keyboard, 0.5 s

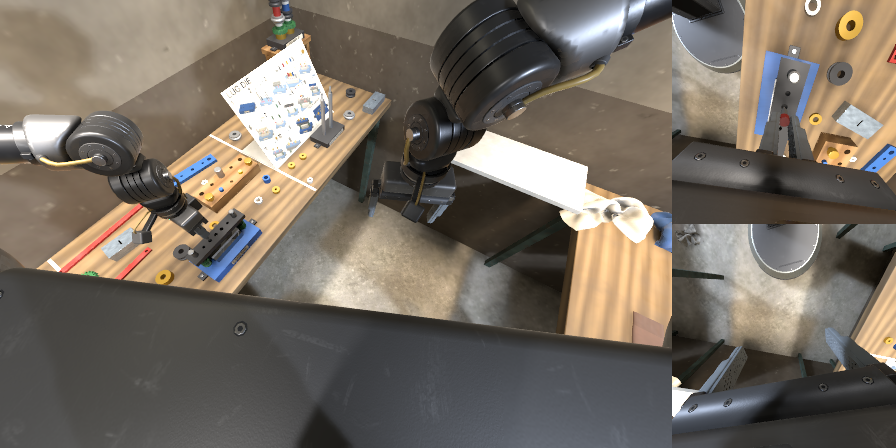R 133 401 245, 0 100 0, -99 0 12, 110. L -358 545 275, 0 100 0, -85 0 53, 13. Base. Camera 699, 0 88 48, 100 0 0

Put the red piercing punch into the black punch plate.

L> a1 f6 w1 x13
